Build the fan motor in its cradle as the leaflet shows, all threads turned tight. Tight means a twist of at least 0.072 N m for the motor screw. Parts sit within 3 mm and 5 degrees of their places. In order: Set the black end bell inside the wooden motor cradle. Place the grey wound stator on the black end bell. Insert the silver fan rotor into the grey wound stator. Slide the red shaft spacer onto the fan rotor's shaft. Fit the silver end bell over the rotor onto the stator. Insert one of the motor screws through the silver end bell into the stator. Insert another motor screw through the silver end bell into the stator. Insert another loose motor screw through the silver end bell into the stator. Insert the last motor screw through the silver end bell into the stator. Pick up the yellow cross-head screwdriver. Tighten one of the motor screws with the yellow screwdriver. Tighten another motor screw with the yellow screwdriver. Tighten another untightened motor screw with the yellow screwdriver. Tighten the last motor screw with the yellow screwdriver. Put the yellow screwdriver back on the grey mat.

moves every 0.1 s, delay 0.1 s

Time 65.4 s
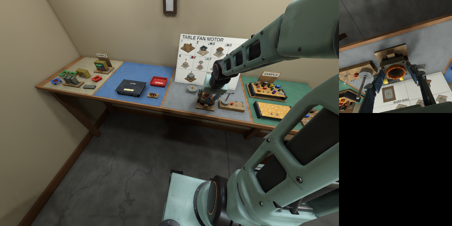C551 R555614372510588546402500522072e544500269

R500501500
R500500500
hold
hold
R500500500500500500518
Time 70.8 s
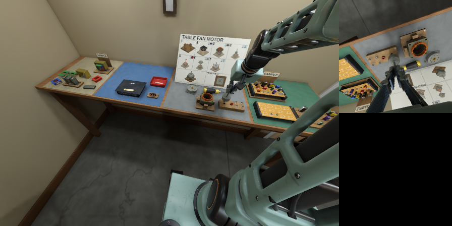C551 R577596370513592537405501531007e546500265

R469481505500517500500
R468485506500517500500
R466489507500517500500
R467497507501517500500
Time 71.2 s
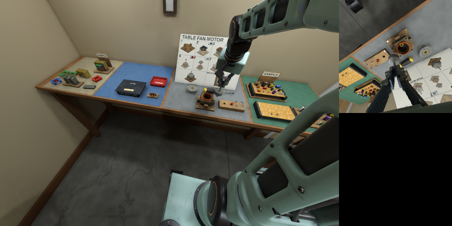C551 R564589372522592532416501554007e543500266

R470506506501516499500
R481511503501512500500
R492513501501507501500
R499510499501503501500
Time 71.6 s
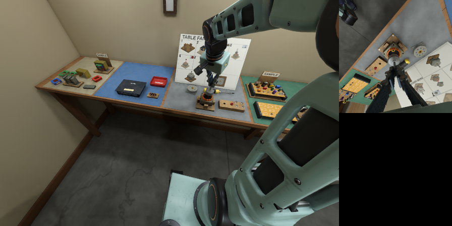C551 R555593374528591529427501568007e542501271

R500507499500501500500
R500504500
R500503500
hold
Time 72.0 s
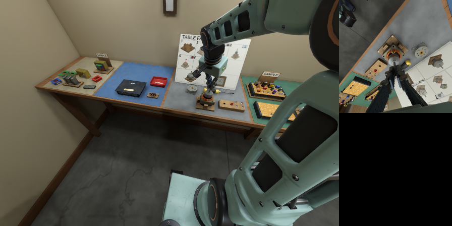C551 R555596374528591529427501569007e542501272

R500500500
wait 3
R499501500
R499503500500501501500
R500503500
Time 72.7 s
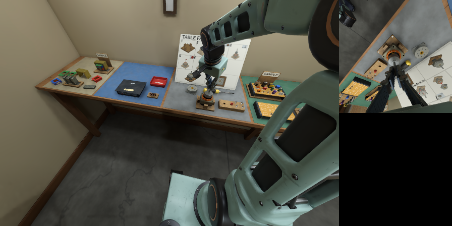C551 R555596374528591529428501569007e542501272

R501503500
R500505500
R500507500
R500509500
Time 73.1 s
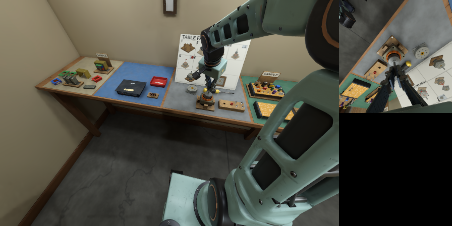C551 R555599374528592529428500569007e542501273

R500510500
R500509500
R500507500
R500506499
